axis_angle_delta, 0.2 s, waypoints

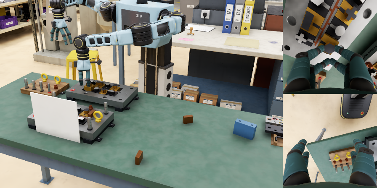R 303 -421 217, 0 0 -100, 0 100 0, 112, tips 19 -66 131, 19 66 131, -19 66 131, -19 -66 131. L 469 -57 90, 4 3 -100, 70 71 5, 17, tips 18 16 130, 19 -18 131, -19 -5 126, -19 5 126. Base. Camera 1420 997 717, -73 -53 -44, -59 80 1

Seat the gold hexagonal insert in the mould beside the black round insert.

right position: 0.0 0.0 0.0; thumb: 0.0 0.0 0.0; index: 0.0 0.0 0.0; middle: 0.0 0.0 0.0; ring: 0.0 0.0 0.0
left position: -0.1 0.0 -0.3; rotation: -0.10 1.00 0.00 1.3; gripper: 0.3; thumb: 0.0 -2.3 -1.1; index: 0.1 3.7 -2.4; middle: 0.0 2.1 -1.3; ring: 0.0 -2.1 -1.3
base: 0.0 0.0 0.0
